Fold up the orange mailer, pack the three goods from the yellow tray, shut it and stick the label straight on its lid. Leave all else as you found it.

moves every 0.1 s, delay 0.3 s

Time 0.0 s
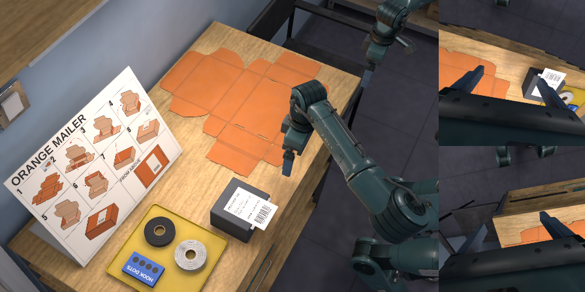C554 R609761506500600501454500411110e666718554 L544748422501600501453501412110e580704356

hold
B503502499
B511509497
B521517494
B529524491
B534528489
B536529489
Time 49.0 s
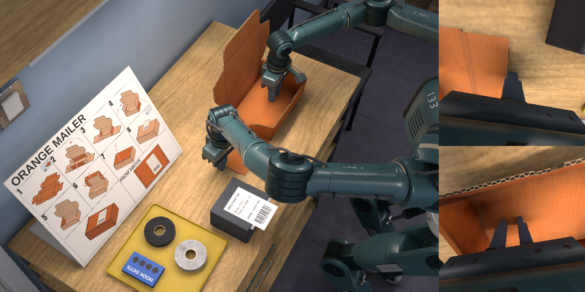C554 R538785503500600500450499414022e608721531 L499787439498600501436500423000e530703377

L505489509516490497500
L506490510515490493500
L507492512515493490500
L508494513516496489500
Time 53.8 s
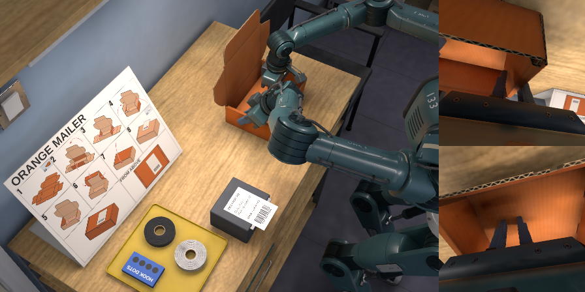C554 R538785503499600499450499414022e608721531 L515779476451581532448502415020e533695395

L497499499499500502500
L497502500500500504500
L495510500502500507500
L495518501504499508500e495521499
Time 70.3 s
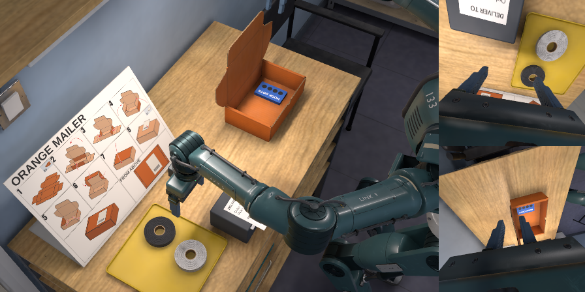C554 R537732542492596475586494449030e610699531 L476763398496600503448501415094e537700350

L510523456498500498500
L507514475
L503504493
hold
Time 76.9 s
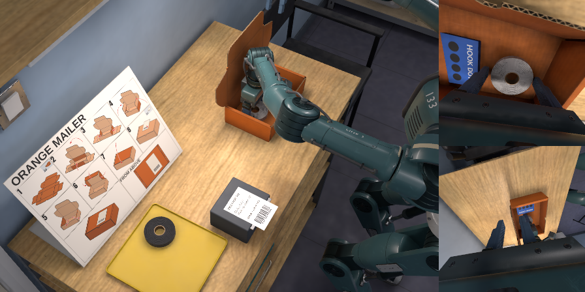C554 R537732542492596475586494449030e610699531 L525786490501600500448500415092e539709419

L495453489501502501500e497472485
L486472474501504501500e492478471
L478492460502506501500
L474502454502508501500
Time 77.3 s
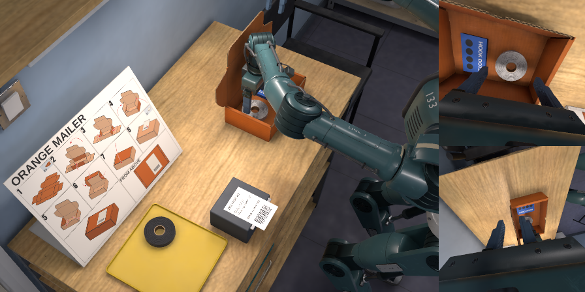C554 R537732542492596475586494449030e610699531 L524770489500600500448500415095e539701416

L474504453502508502500
L474504453502507502500e492500453
L474503453502507502500e496499455
L473504453502508502500
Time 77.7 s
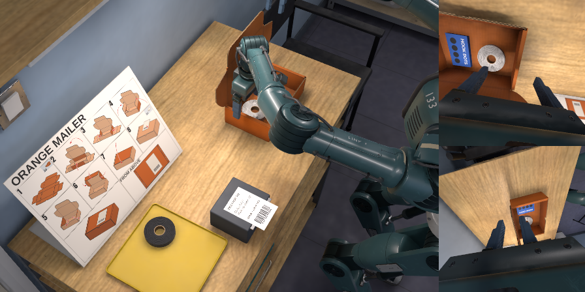C554 R537732542492596474586494449030e610699531 L516763473498600503440501420095e534695399

L472505453502508502500
L471506454502508502500
L470506456502508502500e504506466
L469506457502507502500
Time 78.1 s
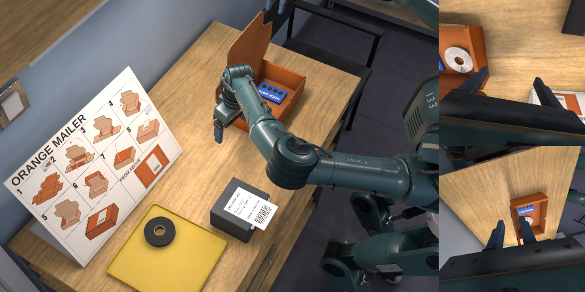C554 R537732542492596474586494449030e610699531 L504765453495600508431502427095e531696378

L468505457502507502500
L468506456501508502500
L469507457501508502500
L470507458502508502500e505506484
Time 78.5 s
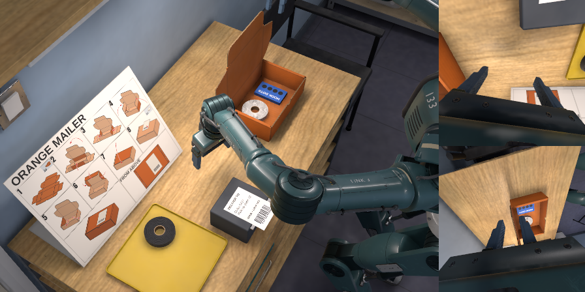C554 R537732542492596474586494449030e610699531 L491767433493599512423502436095e533700362

L469506458502508502500
L469505458502508502500
L469507457502507502500
L469507457502508502500
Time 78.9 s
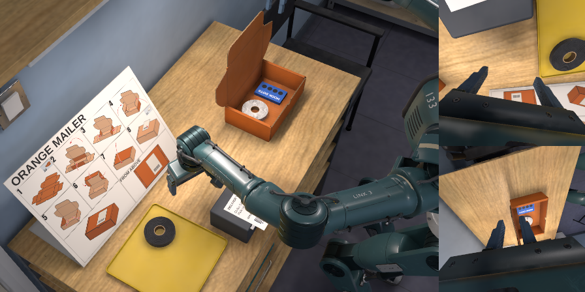C554 R537732542492596475586494449030e610699531 L476770414492598516416502446095e535704353

L471506461502508502500
L482503476
hold
L500500500500500501500
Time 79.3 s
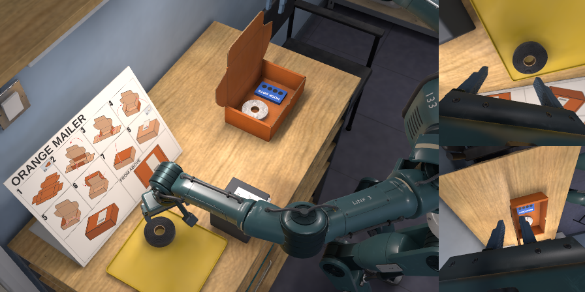C554 R537732542492596475586494449030e610699531 L464772397491598520411501455095e535709352

L500500500
L500502499499500500500
L500513501496500498500
L501524502494500497500
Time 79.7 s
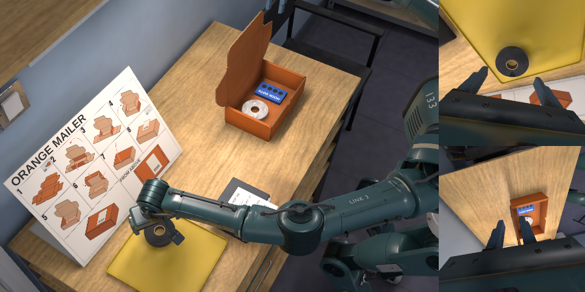C554 R537732542492596475586494449030e610699531 L458773389491597522408500460095e534711353

L501527502496500498500e496508512
L501522500e497506507
L500512499
hold
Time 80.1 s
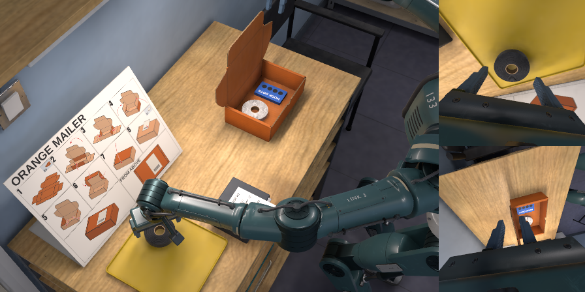C554 R537732542492596475586494449030e610699531 L458779389493598518408500460095e533713357

hold
L500500500499500500497
L500500500
L500500501500500500497
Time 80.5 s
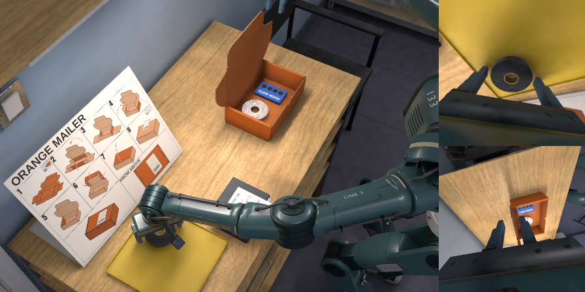C554 R537732542492596475586494449030e610699532 L458785389493598516408500460095e533715359

hold
L500500500500500500497
hold
L500500500500500500497
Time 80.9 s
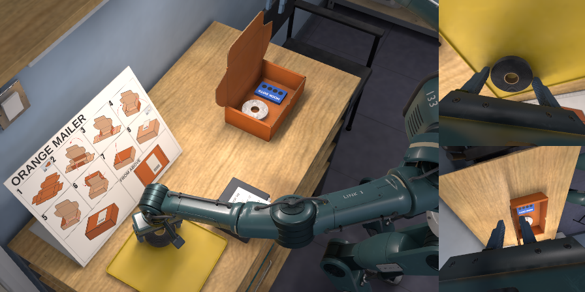C554 R537732542492596475586494449030e610699532 L458785389493599516408500460088e532715359

hold
L500500500500500500497
hold
L500500500500500500497
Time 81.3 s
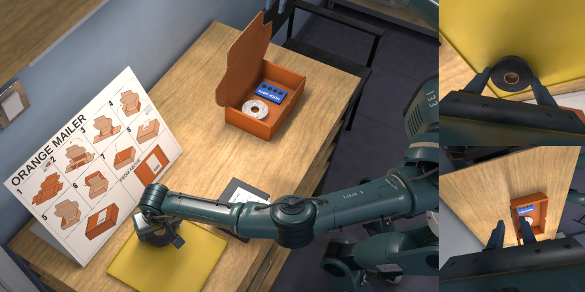C554 R537732542492596475586494449030e610699532 L458785389493598516408500460082e532715359

hold
L500497500
L503482504500499500497
L508468511500498500500
L518471524500495500500
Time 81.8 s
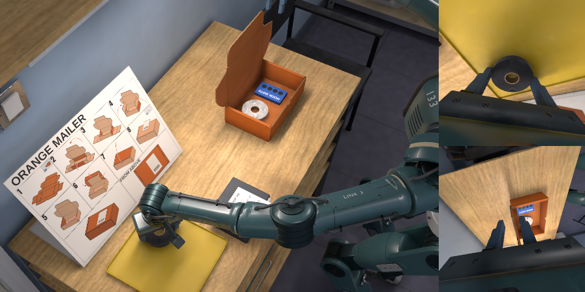C554 R537732542492596475586494449030e610699532 L458785389493598516408500460079e532715359

L526483536500492500500e506483488
L530491541500491500500
L531492543500491500500
L531491543500491500500
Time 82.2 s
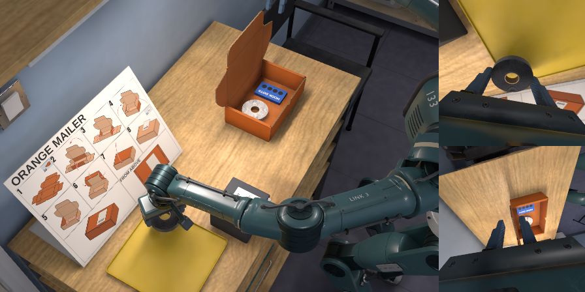C554 R537732542492596475586494449030e610699532 L462775395492598516410500456079e534709354

L531492543501491500500
L531492543501491500500e497489512
L531492543500491500500e496486518
L531492543500491500500
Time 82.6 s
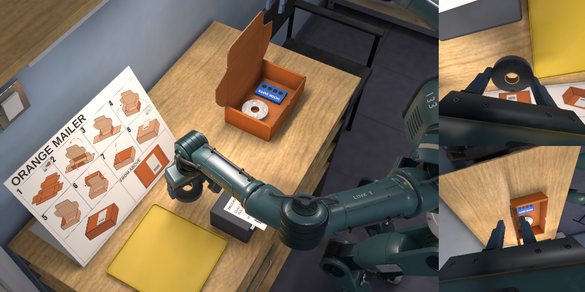C554 R537732542492596475586494449030e610699531 L478771416490599514418500443079e535704354

L530493543501491500500
L530493543501491500500
L530493544500492499500e497488532
L528495545500492499500
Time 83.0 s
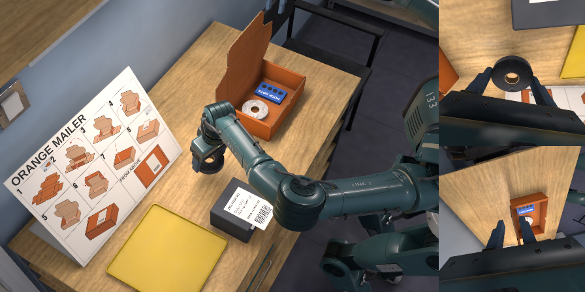C554 R537732542492596475586494449030e610699531 L490768432488598513425499433079e533699361

L527496546501493500500
L527497546501494500500
L526497547500494500500e503495543
L525497547500494500500e506495545
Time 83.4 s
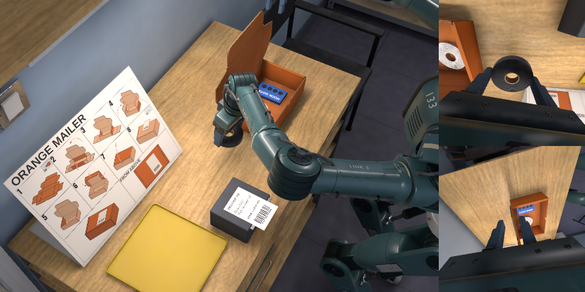C554 R537732542492596475586494449030e610699531 L505765454487599511436500423079e532695375

L525497547501494500500e509497545
L526498547501494500500e512499546
L525498544500495500500
L515499526
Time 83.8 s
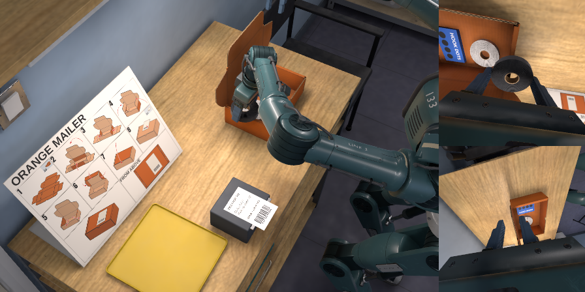C554 R537732542492596475586494449030e610699531 L517763475486599510443500418079e533693394

hold
L499499499501500500500
hold
L500502501
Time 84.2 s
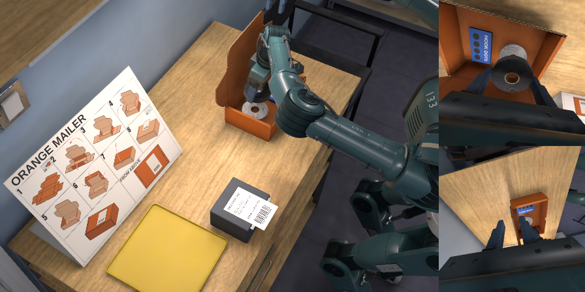C554 R537732542492596474586494449030e610699531 L525763490486599508448500415079e538694411

L498516501
L497531500500501500500
L498536500
L499532500
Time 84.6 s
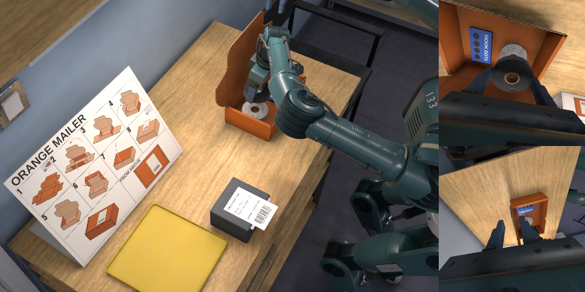C554 R537732542492596475586494449030e610699531 L525764490486599509448500415079e538694410

L500524500e500510505
L500517500500500500513
L500509500
hold
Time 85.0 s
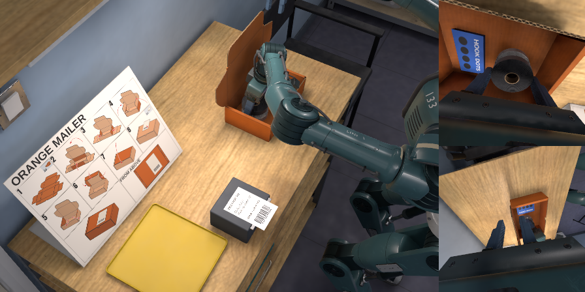C554 R537732542492596475586494449030e610699531 L524778490486599509447500415079e537702412

hold
L500496500
L500477500
L500458499500500500497
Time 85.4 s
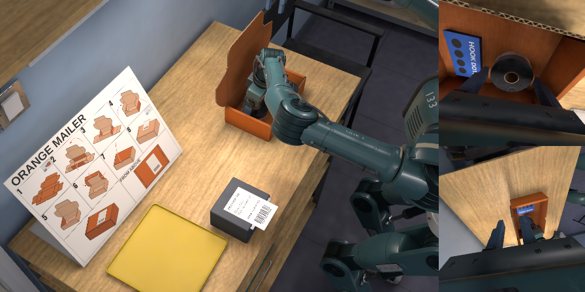C554 R537732542492596475586494449030e610699531 L524782490486599509447500415092e537704413

L499452496500503500500e501474489
L498457492500507500497
L497469488501512500500
L495480484501516500497
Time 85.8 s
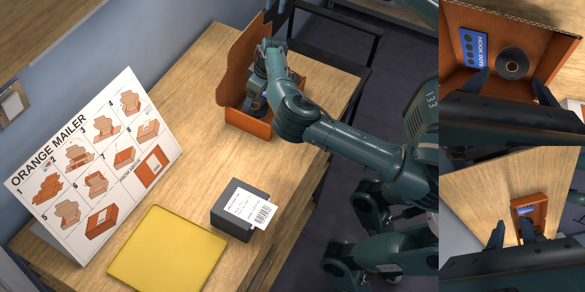C554 R537732542492596475586494449030e610699531 L524769489486599510447501415089e537699411

L494485482501518499500
L494485482501518499497
L495485482501517500500
L495485482501517500497
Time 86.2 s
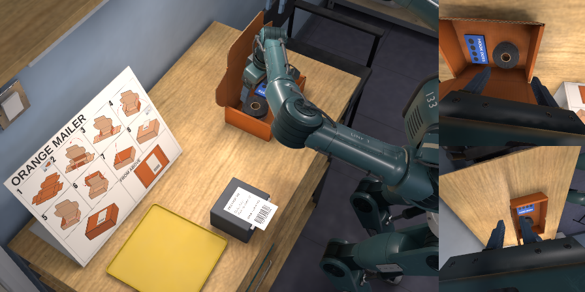C554 R537732542492596474586494449030e610699531 L522757484488598514431502428083e535692403

L494485482500518499500
L494486482500518499497e499497481
L495486483501517499500
L495485483501517500497
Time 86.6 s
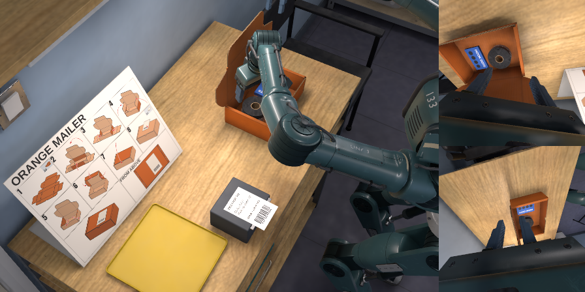C554 R537732542492596474586494449030e610699531 L520750476493598519414503449077e533691392

L494486485501518500500
L492487488501518499497
L489488493501518499500
L488489497501518500497
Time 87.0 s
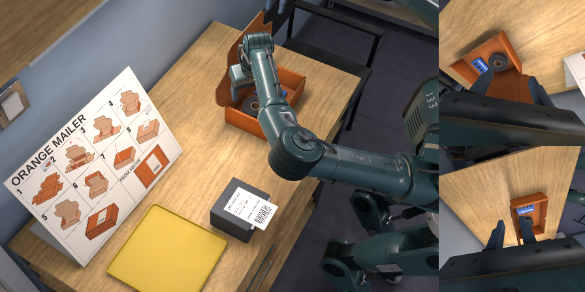C554 R537732542492596475586494449030e610699531 L517743468499598521403504474071e533691383

L487490500500518500500
L486490502500517499497
L485490503501517499500
R500500499 L485490503501518500497e502498515
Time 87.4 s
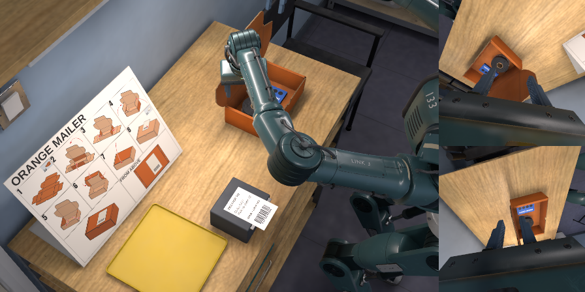C554 R537732542492596475586494449030e610699531 L512738465505597523400505502065e532692381

R497500495 L483491506501518500500e503497523
R494500491 L481493509501517500497
R494500491 L484498510501513500500
R496500494 L487501510501508500497
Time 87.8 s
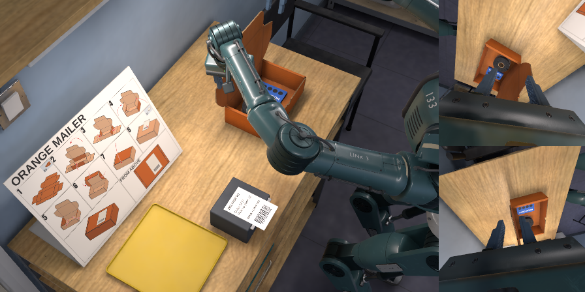C554 R537732542492596475586494449030e610699531 L506733467513597521404506529059e532692387

R498500496 L488501511500506500500
R498500496 L488501511500506500497
R498500496 L488502511500506500500
R498500496 L490502509500505500497
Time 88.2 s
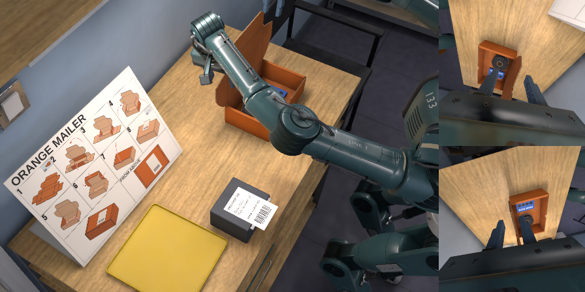C554 R534732538492596475586494449030e608699529 L499732471517596521411506545053e534693399

hold
L498500501500500501497
hold
L499500499501500500497
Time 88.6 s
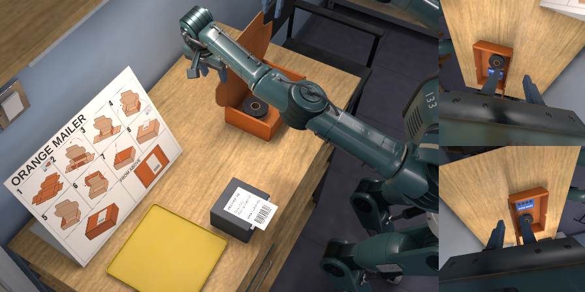C554 R534732537492596475586494449030e608699529 L495733476519596519415506553047e541695417

hold
L500500500500500500497
hold
L500500500500500500497
